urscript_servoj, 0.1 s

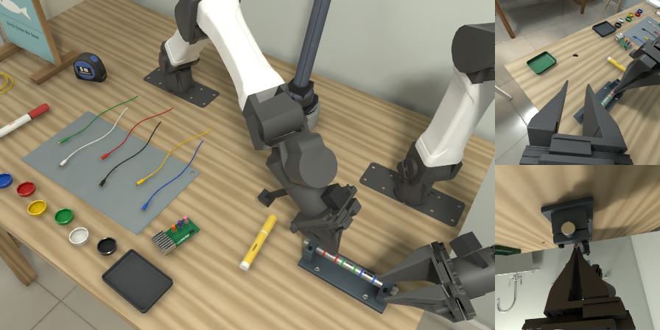R joints 62 44 68 25 71 -21, 300 238 55, 1 73 -69, -100 0 -2, 2. L joints -44 5 127 54 30 83, 354 347 126, 56 -66 -50, -76 -64 0, 30. Camera 713 356 718, -55 -38 -74, -57 82 0
servoj([1.0798, 0.7714, 1.1831, 0.4328, 1.2315, -0.3629]) # right
rq_move(247) # right
servoj([-0.7631, 0.0860, 2.2253, 0.9405, 0.5304, 1.4476]) # left
rq_move(154) # left

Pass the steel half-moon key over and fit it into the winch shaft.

servoj([1.0797, 0.7751, 1.1746, 0.4416, 1.2315, -0.3629]) # right
rq_move(255) # right
rq_move(155) # left
